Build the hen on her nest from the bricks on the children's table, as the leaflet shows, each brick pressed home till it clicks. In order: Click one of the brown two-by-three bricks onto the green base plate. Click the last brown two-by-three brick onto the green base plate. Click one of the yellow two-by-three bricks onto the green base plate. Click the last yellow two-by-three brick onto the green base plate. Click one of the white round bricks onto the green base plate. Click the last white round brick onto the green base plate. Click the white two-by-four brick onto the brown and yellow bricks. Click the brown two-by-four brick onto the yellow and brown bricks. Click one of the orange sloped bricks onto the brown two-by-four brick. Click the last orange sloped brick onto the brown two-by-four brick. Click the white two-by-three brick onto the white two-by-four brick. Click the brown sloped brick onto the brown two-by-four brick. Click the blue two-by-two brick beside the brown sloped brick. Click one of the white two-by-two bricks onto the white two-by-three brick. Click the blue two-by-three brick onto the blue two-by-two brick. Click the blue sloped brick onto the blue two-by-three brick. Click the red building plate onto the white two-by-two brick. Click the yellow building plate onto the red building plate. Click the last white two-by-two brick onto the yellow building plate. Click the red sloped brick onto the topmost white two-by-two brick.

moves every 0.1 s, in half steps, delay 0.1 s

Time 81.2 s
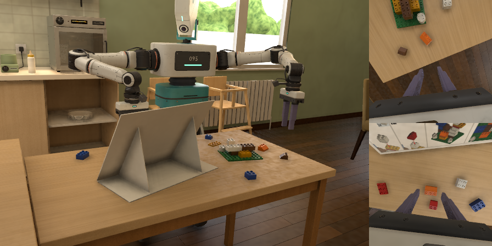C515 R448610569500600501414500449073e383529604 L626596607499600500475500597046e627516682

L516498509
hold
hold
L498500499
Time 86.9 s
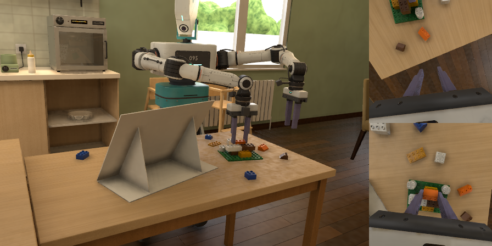C515 R565612584500600500597500526047e491532585 L628596608500600500475500597046e627515682

R500514500
R500520500
R500528500
R500534500
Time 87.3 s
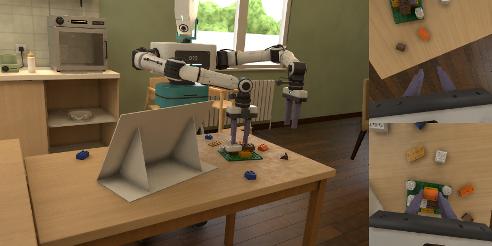C515 R565614584500600500597500526047e491533585 L628595609500600500475500597046e627515682

R500534500
hold
R500536500
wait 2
R500518500
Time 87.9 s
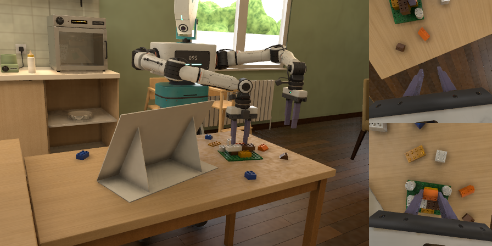C515 R565614584500600499597500526047e491533585 L628595609500600500475500597046e627515682

R500504500500500500516
R500500500
hold
hold
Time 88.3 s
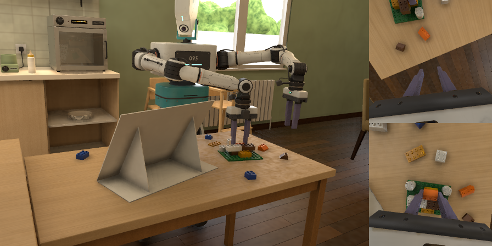C515 R565614584500600499597500526047e491533585 L628596608500600500475500597046e627515682

hold
hold
R500498500 L498502499500498500526
R499482502 L492504497500486500500
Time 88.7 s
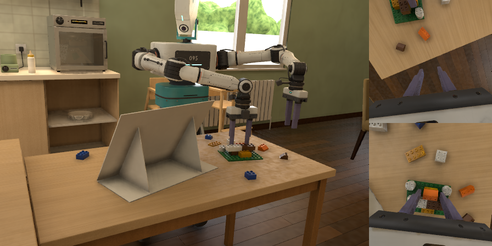C515 R565614584500600499597500526063e491533585 L628596608500600500474500597046e627515682

R493466507 L485506497500470500500
R473454528502500501500 L474510492500450500500
R452450549 L465514488500432500500
R437462563 L460516487500424500500
